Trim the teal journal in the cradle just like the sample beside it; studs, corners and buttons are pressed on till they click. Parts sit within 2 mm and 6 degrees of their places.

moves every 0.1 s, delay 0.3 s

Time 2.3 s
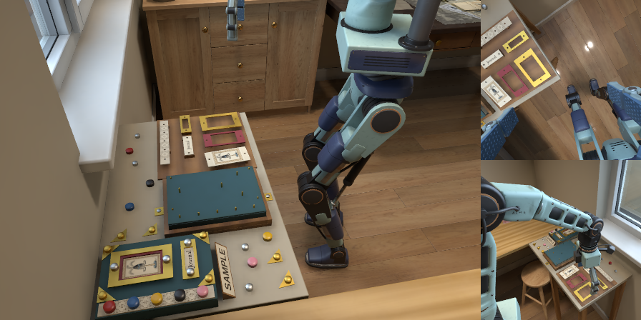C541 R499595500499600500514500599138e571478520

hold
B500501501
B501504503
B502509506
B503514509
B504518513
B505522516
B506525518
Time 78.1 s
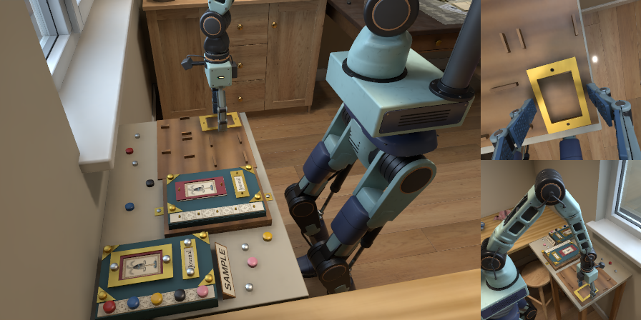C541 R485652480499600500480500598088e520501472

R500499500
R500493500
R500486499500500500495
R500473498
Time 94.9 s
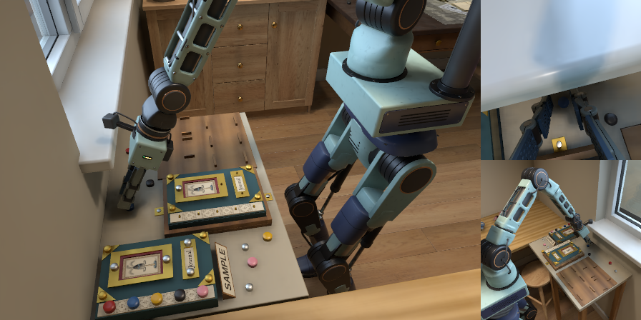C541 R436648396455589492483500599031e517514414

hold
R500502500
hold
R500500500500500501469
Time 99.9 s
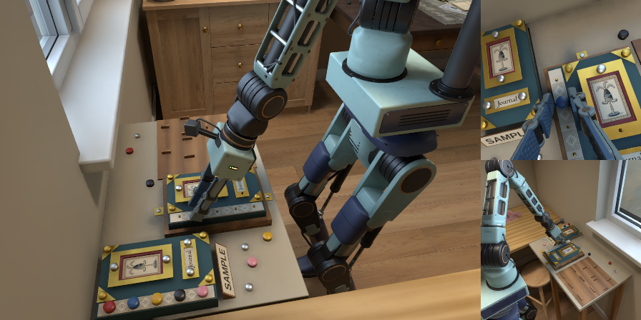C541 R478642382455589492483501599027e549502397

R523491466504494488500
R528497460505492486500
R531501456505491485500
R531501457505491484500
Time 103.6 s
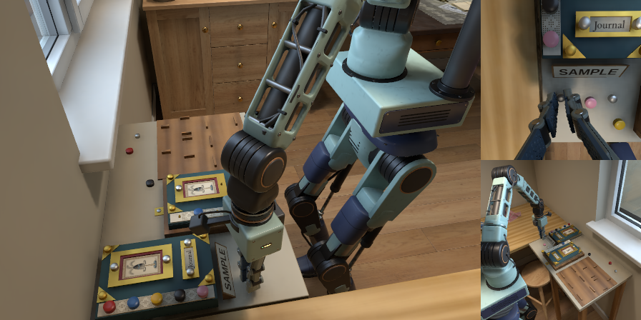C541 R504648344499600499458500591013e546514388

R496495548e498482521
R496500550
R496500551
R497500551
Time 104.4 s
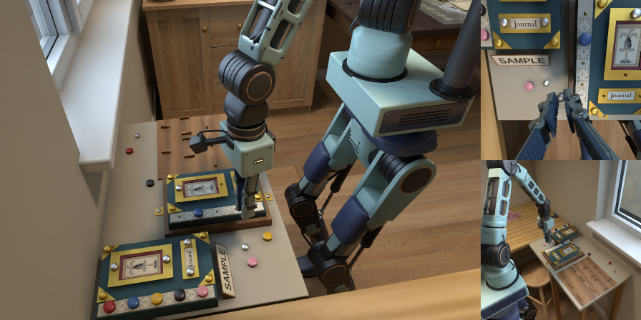C541 R502636378499600499458501591013e546495408

R500509513
R500506505
hold
R500500500
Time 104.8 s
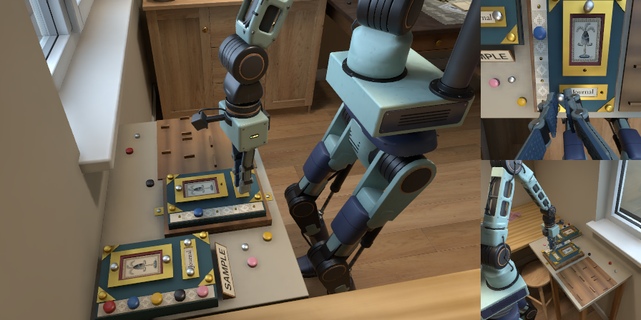C541 R501638395499600499458501591013e542492416

hold
hold
R500502500
R500505500
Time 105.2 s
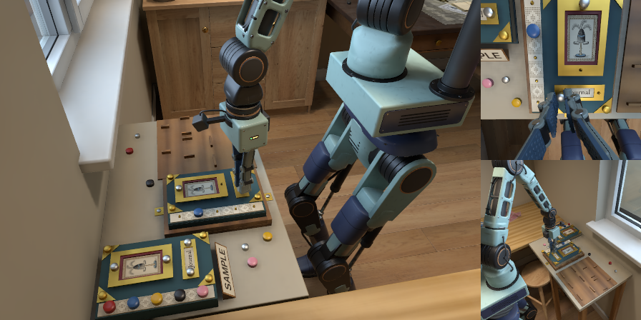C541 R501639396499600500458500591013e541493416

R500507500
R500508500
R500507500
R500507500
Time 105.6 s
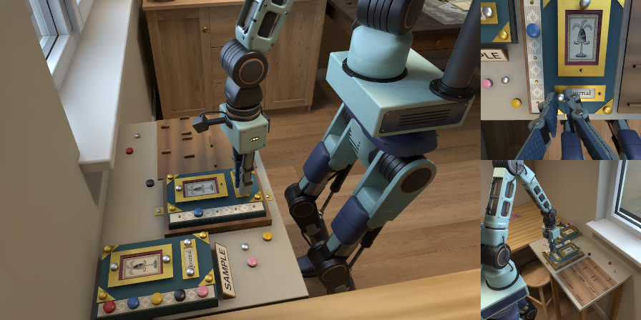C541 R501640396499600500458500591013e541494415

R500511500
R500515500
R500516500
hold
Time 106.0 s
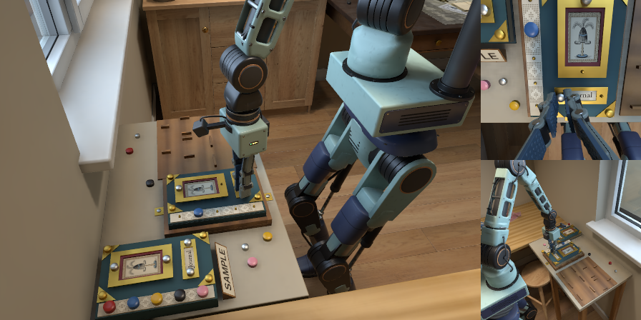C541 R501642396499600499458500591013e539495415

hold
R500508500
R500502500501499499510
R500500500500499499508
R500500500500500500500
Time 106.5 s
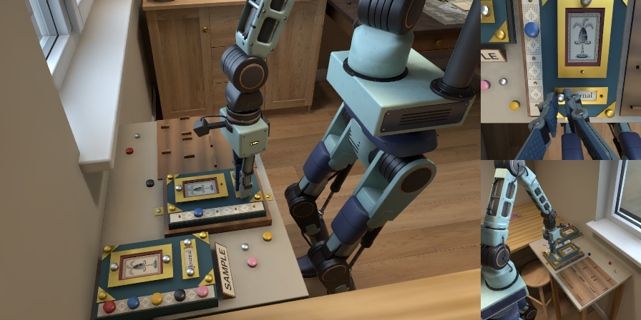C541 R501642396499600499458500591013e539495414

hold
R501499500
R500494500
R500489497500499500510
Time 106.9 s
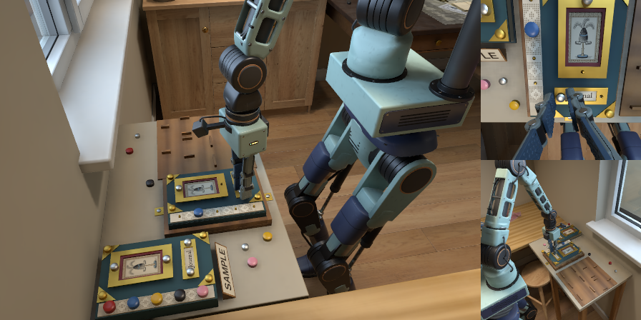C541 R501642396500600500458500591021e539495415

R502485488500494500500
R503485478500487500500
R504491466500479500500
R506498456500474500500
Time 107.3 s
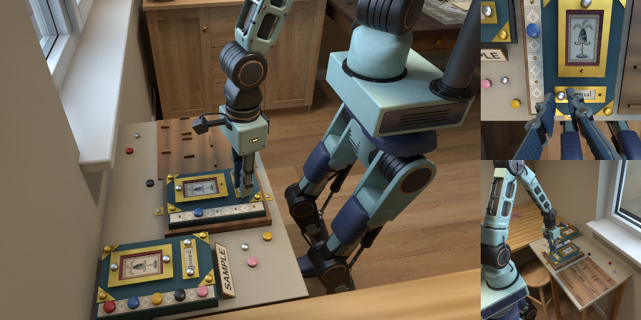C541 R501640396499600500457500590023e541494415

R506501451500472500500
R506501451500471500500e501512481
R506503455500471500500e499513481
R506508460499473500500e495515483
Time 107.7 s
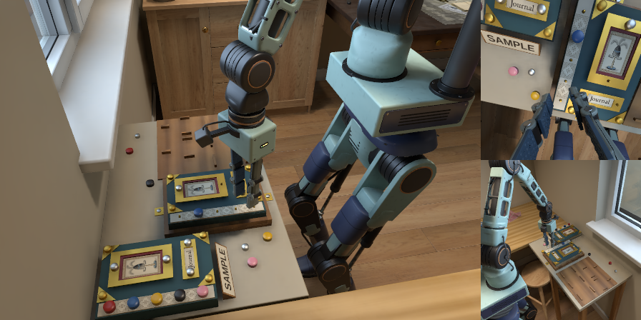C541 R503636382499600500434500575031e544494412

R504519472499483500500
R502527484499493500500
R501525492
R500516498
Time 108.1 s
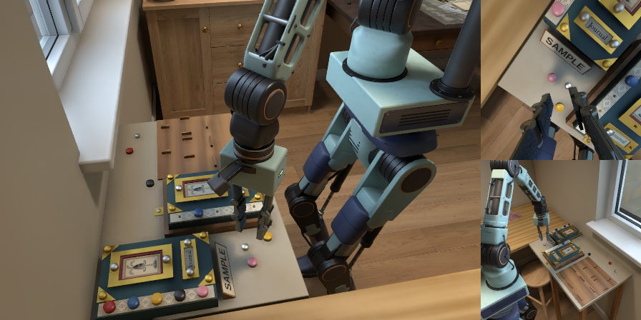C541 R506637362500600500409500540031e543500404

R500507501
R500502501500500500500
hold
hold
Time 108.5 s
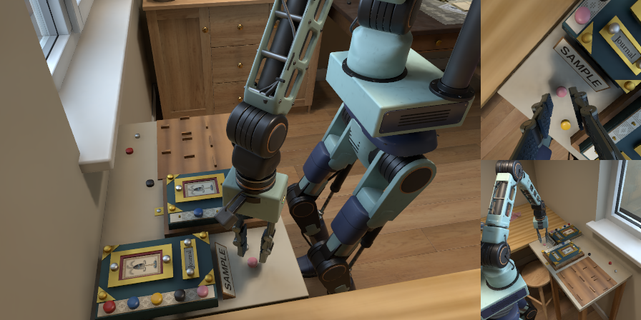C541 R506647358500600500406500534031e540507399

R499503500
R499506500
R500510500
R500513501
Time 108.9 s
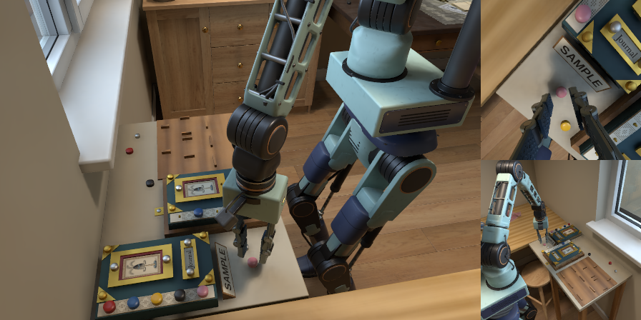C541 R506648358500600500406500534031e540507398

R500512501
R500507500
R500503500
hold
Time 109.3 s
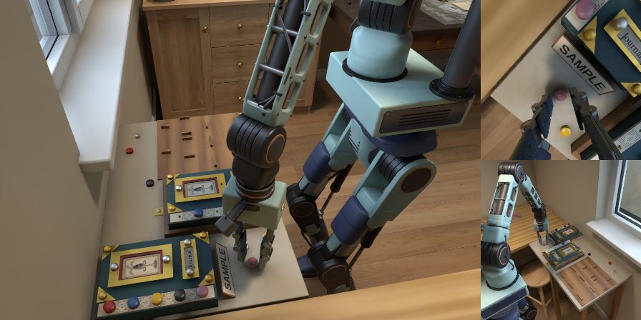C541 R506652358500600500406500534031e538509397

hold
R500500500500500500469
hold
hold
hold
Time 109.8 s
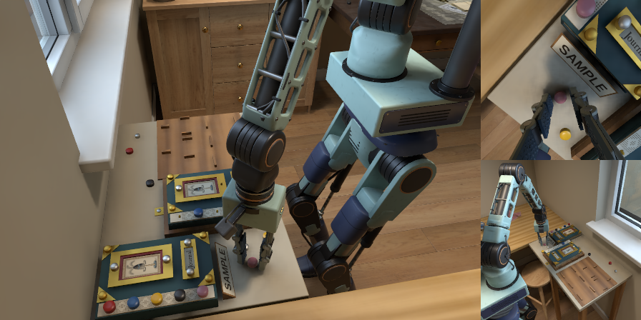C541 R506654358500600500406500534031e537511396

hold
hold
R500499500
R500494500
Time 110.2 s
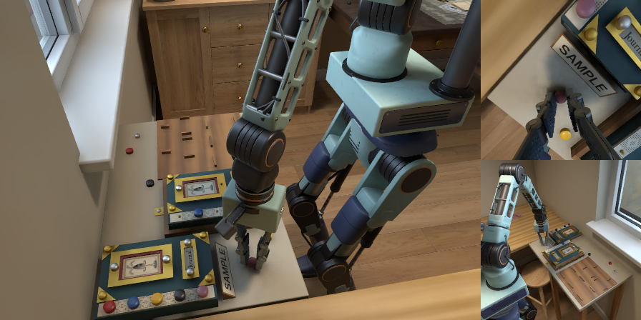C541 R506654358500600500406500534019e537511396

R500487500
R500476500
R500467503500501500500
R501466516500504500500
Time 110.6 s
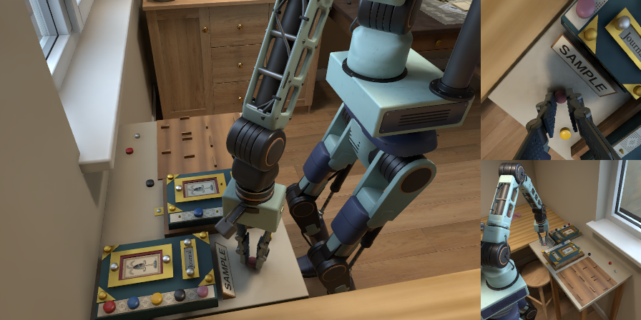C541 R506652358500600499406500534019e538510397

R501472531500508500500
R502484543500511500500
R502495547501512499500
R502503543501512499500
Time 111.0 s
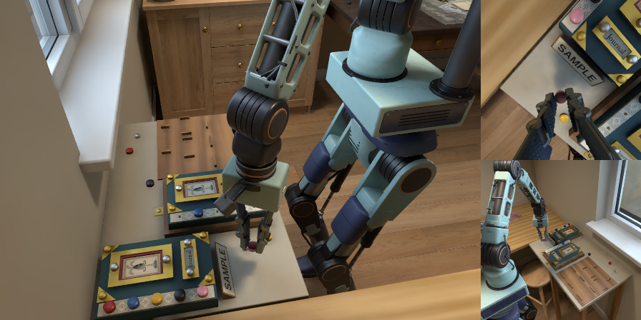C541 R506640361499600499407499537019e542501403

R501506537501511500500
R501509526501507500500
R501509512500503500500
R501507503
